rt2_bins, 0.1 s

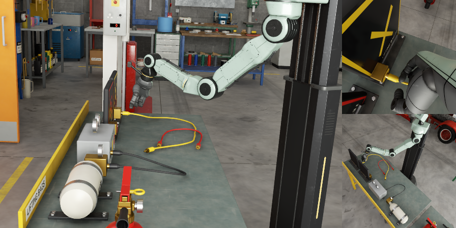R 484 -586 87, 49 28 -82, -32 -82 -47, 9, tips 21 37 127, 24 77 130, 8 54 77, -13 51 69. Base. Camera 1216 1475 632, -41 -88 -25, -91 41 5

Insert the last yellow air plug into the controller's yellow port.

0 128 144 132 123 129 135 213 128 127 128 128 128 128 128 128 130 128 128 128 128 128 128
